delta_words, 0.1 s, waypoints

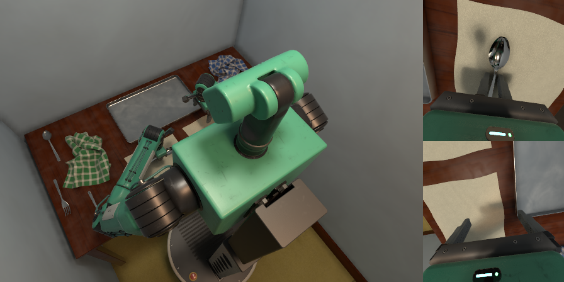R 48 1085 773, -1 100 0, -56 0 83, 110. L -155 1181 564, 0 100 0, 57 0 -82, 20. Base. Camera 1996, 8 87 49, 100 -9 0

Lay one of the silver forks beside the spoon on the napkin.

R right 0 tipaway 0 L left 1 up 17 near 1 tipaway 0 open 3 B500500500
